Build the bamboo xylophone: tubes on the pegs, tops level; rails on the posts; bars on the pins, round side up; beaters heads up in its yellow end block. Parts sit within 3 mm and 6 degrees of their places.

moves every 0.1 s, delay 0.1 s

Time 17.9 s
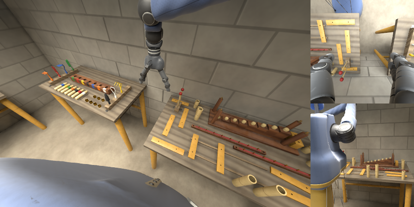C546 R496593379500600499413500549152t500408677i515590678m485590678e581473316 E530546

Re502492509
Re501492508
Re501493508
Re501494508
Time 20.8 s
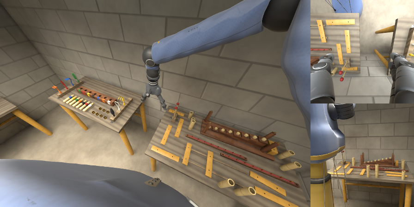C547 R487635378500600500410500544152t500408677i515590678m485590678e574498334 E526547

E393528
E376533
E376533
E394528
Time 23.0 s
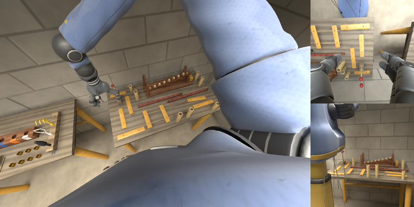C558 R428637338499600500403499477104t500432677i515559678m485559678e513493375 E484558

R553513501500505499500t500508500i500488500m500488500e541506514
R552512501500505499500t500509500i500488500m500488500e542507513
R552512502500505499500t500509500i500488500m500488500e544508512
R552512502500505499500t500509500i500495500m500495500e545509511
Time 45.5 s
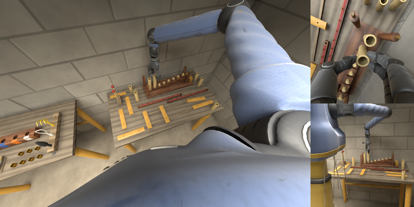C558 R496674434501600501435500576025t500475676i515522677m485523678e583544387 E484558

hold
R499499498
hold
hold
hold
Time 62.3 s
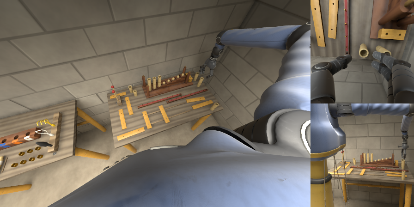C558 R623684448500600500466500594057t500459676i515539678m485539678e646548353 E484558

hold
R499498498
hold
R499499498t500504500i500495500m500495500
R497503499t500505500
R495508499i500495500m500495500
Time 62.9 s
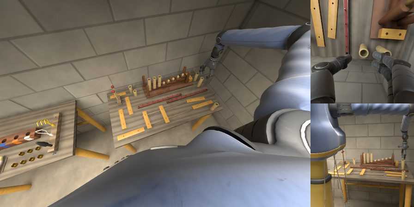C558 R623684448500600500466500594054t500461676i515537678m485537678e646548353 E484558

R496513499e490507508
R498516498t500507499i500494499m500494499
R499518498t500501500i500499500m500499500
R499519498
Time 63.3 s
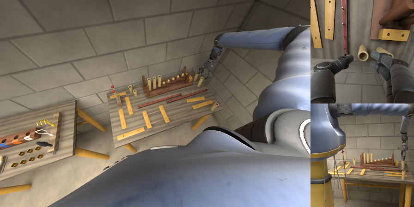C558 R622691448500600500466500594042t500467676i515532678m485532678e644551355 E484558

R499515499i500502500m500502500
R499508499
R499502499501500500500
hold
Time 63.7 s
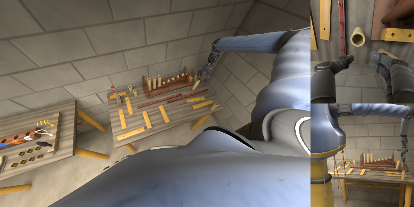C558 R621697448500600500466500594045t500465676i515533678m485533678e642553356 E484558

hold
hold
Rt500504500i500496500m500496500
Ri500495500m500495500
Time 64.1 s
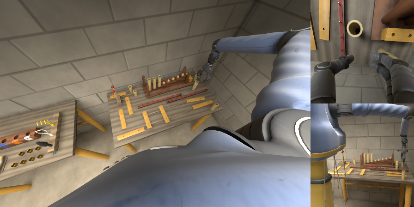C558 R621697448500600500466500594045t500465676i515533678m485533678e643554356 E484558

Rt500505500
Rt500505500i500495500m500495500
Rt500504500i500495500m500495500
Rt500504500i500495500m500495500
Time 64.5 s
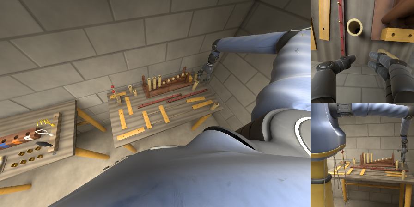C558 R621697448500600500466500594033t500471676i515527678m485527678e643554355 E484558

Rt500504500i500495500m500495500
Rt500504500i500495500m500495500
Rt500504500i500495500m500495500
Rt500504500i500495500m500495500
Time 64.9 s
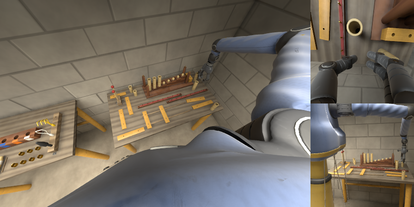C558 R622697448500600500466500594023t500476676i515522678m485522678e643554355 E484558

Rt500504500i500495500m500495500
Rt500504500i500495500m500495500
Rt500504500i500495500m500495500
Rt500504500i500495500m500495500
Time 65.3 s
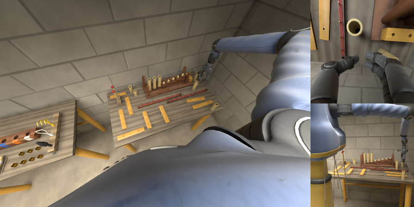C558 R621697448500600500466500594012t500481676i515516678m485516678e643554355 E484558

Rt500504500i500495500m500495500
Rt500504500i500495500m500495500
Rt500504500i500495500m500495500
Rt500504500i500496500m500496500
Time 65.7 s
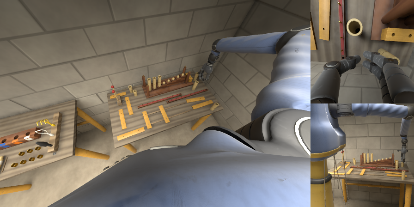C558 R621697448500600500466500594002t500486676i515510678m485510678e643554355 E484558

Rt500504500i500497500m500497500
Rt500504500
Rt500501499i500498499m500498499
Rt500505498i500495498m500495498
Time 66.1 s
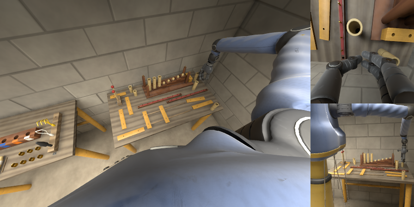C558 R621697448500600500466500594000t500490676i515507678m485507678e643554355 E484558

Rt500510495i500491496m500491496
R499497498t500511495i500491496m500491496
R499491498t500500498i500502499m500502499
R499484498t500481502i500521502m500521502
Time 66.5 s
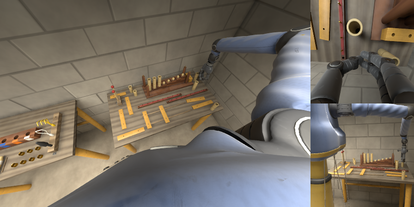C558 R621697448500600500466500594000t500493675i515504677m485504677e643553355 E484558

R493479493500498500500t500472502i500528501m500530501
R485478488500495500500t500470502i500525501m500526501e504490497
R477476482500491500500i500521500m500520500e505486497
R473475478500489500500m500511500e507487494
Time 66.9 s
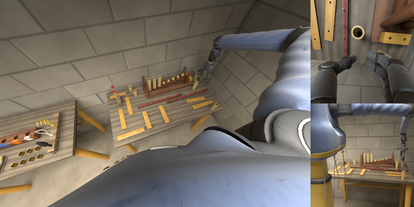C558 R617688445500600501461499592043t500465677i515530678m485531678e647547352 E484558

R473478479499491500500
R476485480499494500500i500503500
R482492486
R490499491
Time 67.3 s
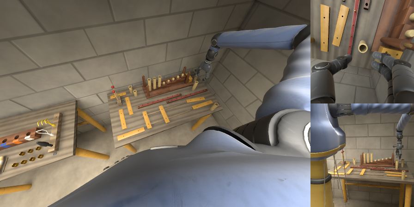C558 R607682437500600501450499587057t500459676i515539678m485539678e650545349 E484558

R495503495
R497504498
R499503499
hold
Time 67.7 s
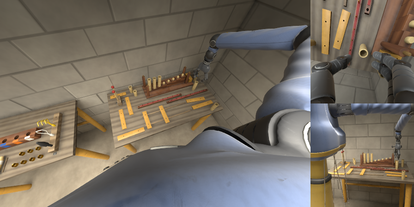C558 R605684435500600500450500587057t500459676i515539678m485539678e650546349 E484558

R499499498
hold
hold
hold
R499509499t500505500i500495500m500495500
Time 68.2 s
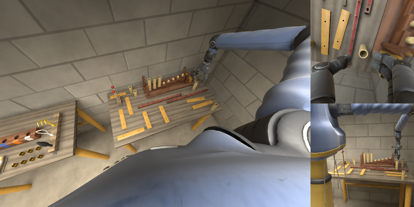C558 R605684435500600500450500587057t500459676i515539678m485539678e650546349 E484558

R498520499
R498527498t500505500i500495500m500495500
R499526499i500498500m500498500e490512509
R499518499t500507498i500495499m500495499
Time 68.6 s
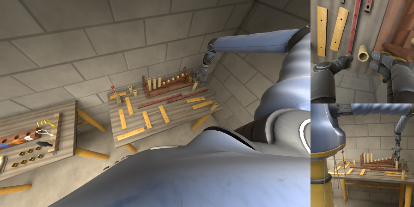C558 R605694435500600500450500587048t500464677i515535678m485534678e647551352 E484558

R499508499t500501500i500499500m500499500
hold
R500499497t500497501
hold
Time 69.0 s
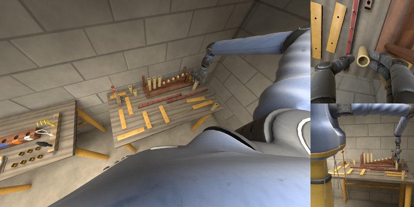C558 R605697435500600500450500587044t500466676i515533678m485533678e646551353 E484558

hold
Rt500504500i500496500m500496500
Rt500505500i500495500
R499498499m500495500
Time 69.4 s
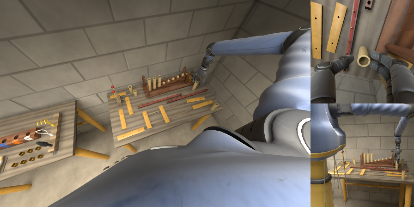C558 R605697435500600500450500587042t500467676i515532678m485531678e646551353 E484558

Rt500505500i500495500m500495500
Rt500505500i500495500m500496500
Rt500505500m500496500
Rt500505500i500495500m500496500
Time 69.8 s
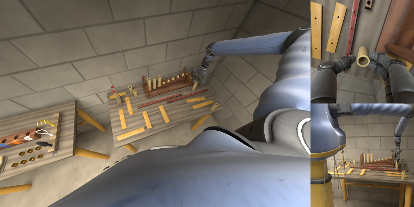C558 R605697435500600500450500587030t500473676i515526678m485526678e646551353 E484558

Rt500499500i500495500m500501500
Rt500499500i500499500m500501500
Rt500506498i500497499m500496499
Rt500512496i500495498m500492498
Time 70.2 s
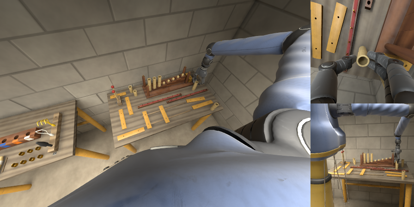C558 R605697435500600500450500587029t500473677i515523678m485526678e646551353 E484558

Rt500508498i500496499m500494499
Rt500508498i500495498m500494498
Rt500509498i500493498m500492498
Rt500510497
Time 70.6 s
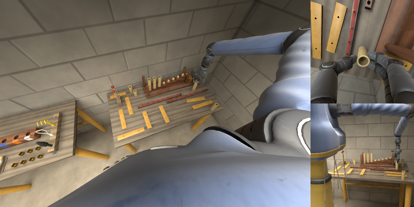C558 R605697435500600500450500587026t500476676i515523678m485525678e646551353 E484558

Ri500492498m500491498
hold
R499497499
R499491499
R499483499
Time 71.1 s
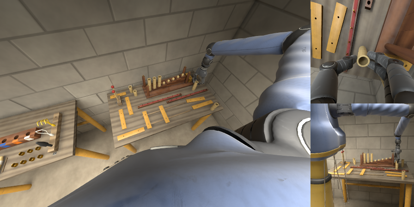C558 R605697435500600500450500587025t500476676i515523678m485525678e646551352 E484558

R495476499
R488471499
R477469500
R466469501t500511496i500492497m500491497e489489512
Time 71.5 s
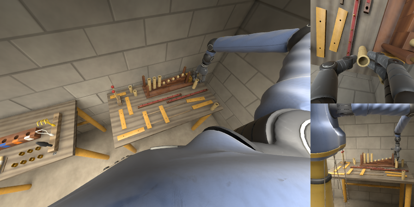C558 R601687435500600501450499587025t500476676i515523678m485525678e647547351 E484558

R457470501e484489515
R453473501t500512496i500491497m500490497e482492517
R452477500t500513496m500489497e480493518
R450479500t500513495i500490496m500489496e476493520
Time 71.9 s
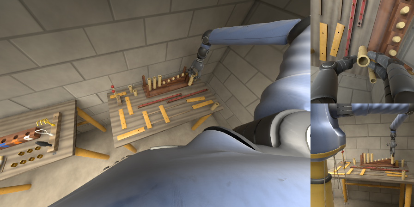C558 R584675436500600501450499587025t500476676i515523678m485525678e641541357 E484558

R449483500e473496521
R448486500i500490497e473497521
R447489500
R446491502
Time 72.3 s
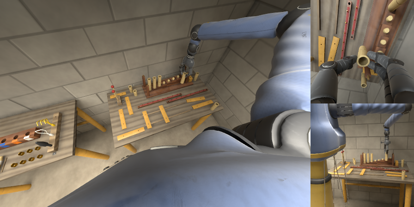C558 R562669437500600500450500587025t500476676i515523678m485524678e630540366 E484558

R448497502
R448499505501500501500e463502521
R450504508
R454507510
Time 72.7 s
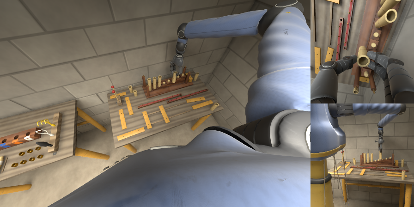C558 R540669439500600501450499587025t500476676i515523678m485525678e614540375 E484558

R460507509
R466506507
R476505504
R486504501
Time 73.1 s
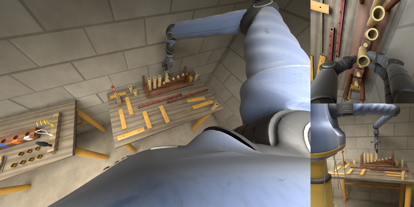C558 R524672443500600500450499587025t500476676i515523678m485525678e602543380 E484558

R493504499
R498504499
R499503499
R499502498
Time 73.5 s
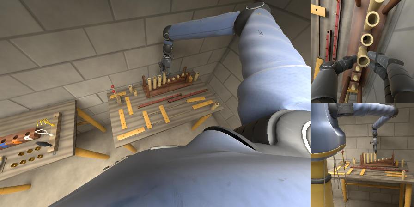C558 R522675443499600501450499587025t500476676i515523678m485525678e601545381 E484558

hold
hold
hold
R500498499
hold
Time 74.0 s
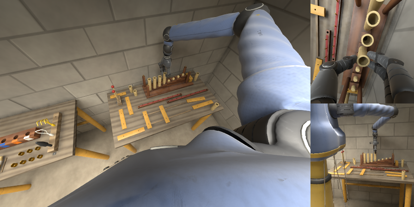C558 R521675443499600501450499587025t500476676i515523678m485525678e601545381 E484558

R500498499
R500498499
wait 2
R500500499501500499500
R500502499e495501503
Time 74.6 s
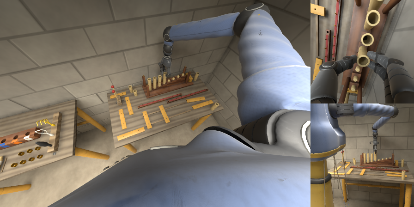C558 R522675443499600501450499587025t500476676i515523678m485525678e601545381 E484558

R499504498
R499504498
R499507498
R499508499
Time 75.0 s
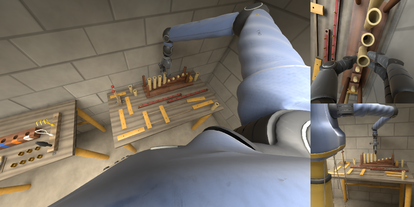C558 R522677443500600502450499587025t500476676i515523678m485525678e600546382 E484558

R499508499
R499506499
R499503498
hold
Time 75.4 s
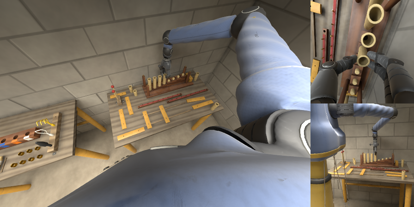C558 R522681444500600502450499587025t500476676i515523678m485525678e599548382 E484558

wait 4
Rt500507498i500494498m500494498
Rt500499500i500499500m500499500
Rt500498500i500502500m500501500
Rt500498500i500503500m500503500
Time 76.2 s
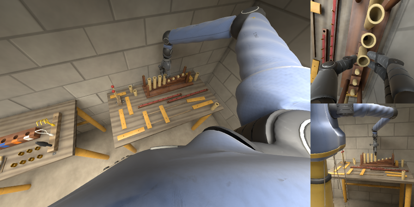C558 R522681444500600502450499587027t500475676i515523678m485525678e599548382 E484558

Rt500497500i500504500m500504500
Rt500492500i500509500m500509500
Rt500492500m500507500
Rm500504500
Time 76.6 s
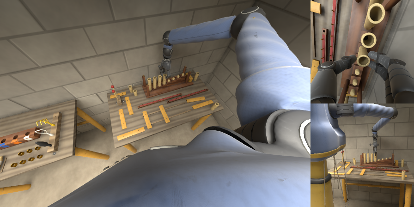C558 R522681443500600502450499587038t500469676i515529678m485531678e599548382 E484558

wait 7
R499498498
hold
hold
hold
R499491499t500494500i500506500m500506500
